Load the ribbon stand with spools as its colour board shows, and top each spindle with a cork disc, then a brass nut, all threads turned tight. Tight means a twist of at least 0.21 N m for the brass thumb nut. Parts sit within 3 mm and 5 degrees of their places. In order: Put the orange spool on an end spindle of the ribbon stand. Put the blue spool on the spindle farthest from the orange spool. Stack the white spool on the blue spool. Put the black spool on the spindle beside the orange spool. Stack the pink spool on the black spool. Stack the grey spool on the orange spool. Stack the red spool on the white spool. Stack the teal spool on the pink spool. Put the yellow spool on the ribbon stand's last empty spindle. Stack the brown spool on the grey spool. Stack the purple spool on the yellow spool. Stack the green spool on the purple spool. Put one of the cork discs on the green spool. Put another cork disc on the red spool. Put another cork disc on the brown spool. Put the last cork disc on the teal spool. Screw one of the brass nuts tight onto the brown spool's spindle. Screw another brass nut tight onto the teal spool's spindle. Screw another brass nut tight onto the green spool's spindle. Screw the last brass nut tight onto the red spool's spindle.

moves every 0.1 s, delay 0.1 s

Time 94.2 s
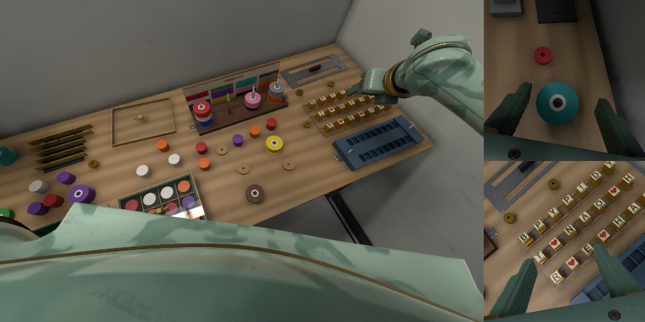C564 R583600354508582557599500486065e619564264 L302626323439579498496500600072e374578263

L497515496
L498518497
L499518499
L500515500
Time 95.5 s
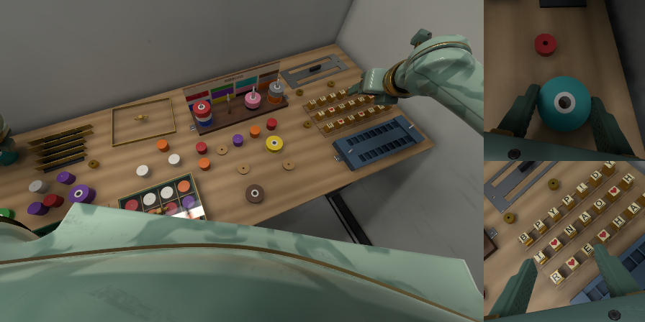C564 R583600354508582557599500486065e619564264 L301637322439579497496500600055e376579265

L500498499
L500490499
L501480500500500500490
L506468501500501500500
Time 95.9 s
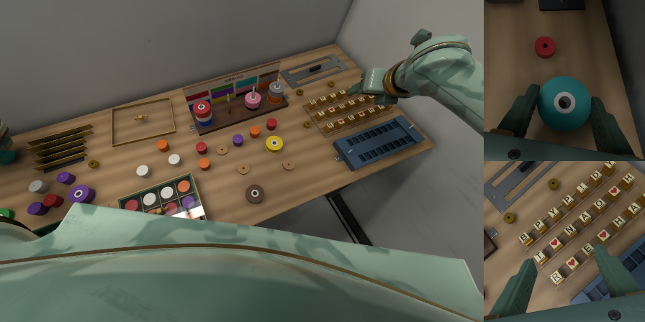C564 R583600354508582557599500486065e619564264 L301632322439579497496500600055e375579264

L515461502500502500500
L530469505500504500500e505511487
L544481508500507500500
L551490510499509500500
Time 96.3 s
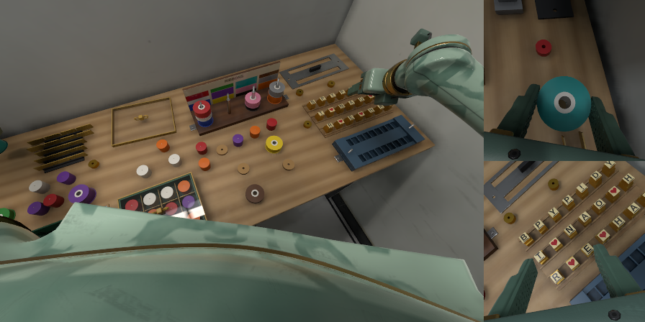C564 R583600354508582557599500486065e619564264 L311620324438579501501499600055e375580259

L552493511499510500500
L552494511500511500500
L553494511500512499500
L554494511500513499500
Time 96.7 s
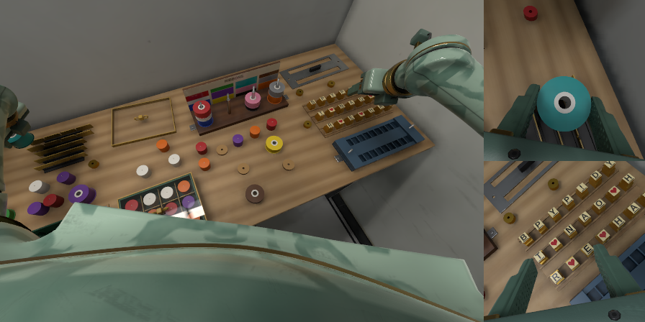C564 R583600354508582557599500486065e619564264 L333617329439578510517500599055e381588254

L554494511500513500500
L554494511500514500500
L554494511500515499500e515513502
L554494511500515499500e516512504
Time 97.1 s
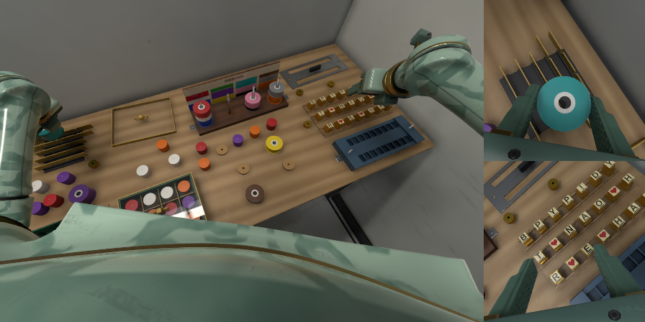C564 R583600354508582557599500486065e619564264 L359614334443579524539500592055e388595253

L554494512500515500500e514510506
L554494512500516500500e513508507
L554494511500517500500
L555493512500517499500
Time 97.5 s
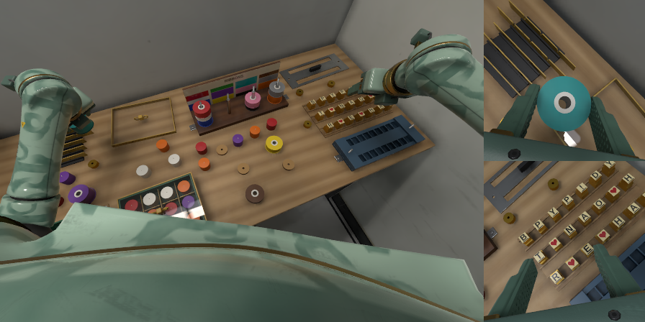C564 R583600354508582557599500486065e619564264 L383611339450578537559500581055e394599256

L554493511500517499500
L555494511500517500500
L555494511500517500500
L555493511500517500500
